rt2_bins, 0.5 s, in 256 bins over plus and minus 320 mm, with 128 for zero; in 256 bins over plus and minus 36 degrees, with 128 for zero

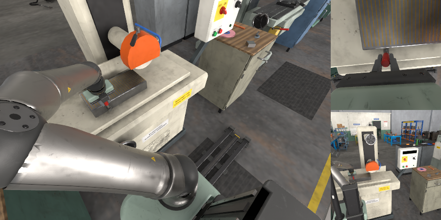R 514 13 97, 28 -6 -96, -1 -100 6, 20. Base. Camera -13 100 616, 45 -41 -79, -67 -74 0

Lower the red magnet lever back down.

0 128 119 127 199 127 127 233 128 128 128
